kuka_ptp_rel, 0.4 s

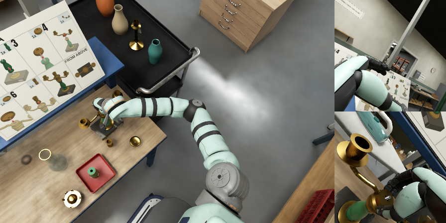R joints 51 50 -42 96 64 -90 78, 574 -235 1039, 4 -2 -100, 100 -8 5, 29, tips 13 18 104, 20 60 105, 5 60 105. L joints 35 68 9 111 132 -48 65, 432 229 1434, -3 -100 -6, -96 4 -27, 81, tips 13 10 103, 18 -89 104, 3 -89 105. Torso joints 354. Base. Camera 188 -22 1952, 17 -39 -91, -80 -59 11

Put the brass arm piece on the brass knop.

R: PTP_REL {A1 -0.27, A2 -0.18, A3 -0.12, A4 -0.19, A5 -0.49, A6 0.43, A7 -0.12}
R: GRIP(14.0)
